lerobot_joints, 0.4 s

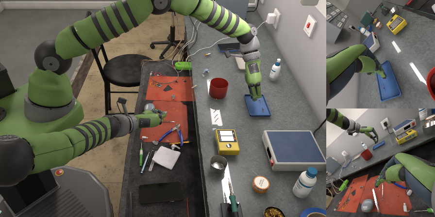R joints -23 89 40 97 -4 -31 8, 302 479 114, -47 74 -47, 85 53 -1, 0, tips 17 34 146, 16 55 144, 6 34 76. L joints 53 43 -6 61 -141 -59 54, 541 795 146, 17 19 -97, -74 67 0, 0, tips 16 -34 146, 16 -50 143, 7 -34 79. Torso joints 492. Camera 909 -84 895, -52 52 -68, 71 71 0
{"right_j1.pos": -23.4, "right_j2.pos": 88.7, "right_j3.pos": 39.6, "right_j4.pos": 97.3, "right_j5.pos": -4.4, "right_j6.pos": -30.9, "right_j7.pos": 8.5, "right_grip.pos": 0, "right_thumb_x.pos": 17.0, "right_thumb_y.pos": 33.6, "right_thumb_z.pos": 146.1, "right_index_x.pos": 15.6, "right_index_y.pos": 54.8, "right_index_z.pos": 143.7, "right_middle_x.pos": 6.2, "right_middle_y.pos": 33.7, "right_middle_z.pos": 75.6, "left_j1.pos": 53.3, "left_j2.pos": 43.1, "left_j3.pos": -5.9, "left_j4.pos": 61.2, "left_j5.pos": -141.4, "left_j6.pos": -58.7, "left_j7.pos": 54.0, "left_grip.pos": 0, "left_thumb_x.pos": 16.2, "left_thumb_y.pos": -34.5, "left_thumb_z.pos": 146.0, "left_index_x.pos": 15.5, "left_index_y.pos": -50.4, "left_index_z.pos": 143.4, "left_middle_x.pos": 6.8, "left_middle_y.pos": -34.2, "left_middle_z.pos": 78.7, "t1.pos": 492.0}

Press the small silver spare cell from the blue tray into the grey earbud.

{"right_j1.pos": -14.3, "right_j2.pos": 91.5, "right_j3.pos": 47.2, "right_j4.pos": 96.9, "right_j5.pos": -11.5, "right_j6.pos": -24.2, "right_j7.pos": 12.4, "right_grip.pos": 0, "right_thumb_x.pos": 16.5, "right_thumb_y.pos": 36.4, "right_thumb_z.pos": 146.0, "right_index_x.pos": 15.9, "right_index_y.pos": 52.2, "right_index_z.pos": 142.8, "right_middle_x.pos": 6.4, "right_middle_y.pos": 33.8, "right_middle_z.pos": 74.0, "left_j1.pos": 50.9, "left_j2.pos": 32.0, "left_j3.pos": -5.2, "left_j4.pos": 71.3, "left_j5.pos": -143.1, "left_j6.pos": -57.2, "left_j7.pos": 58.1, "left_grip.pos": 0, "left_thumb_x.pos": 15.0, "left_thumb_y.pos": -36.2, "left_thumb_z.pos": 145.9, "left_index_x.pos": 14.8, "left_index_y.pos": -48.1, "left_index_z.pos": 142.8, "left_middle_x.pos": 7.2, "left_middle_y.pos": -33.8, "left_middle_z.pos": 75.5, "t1.pos": 491.5}
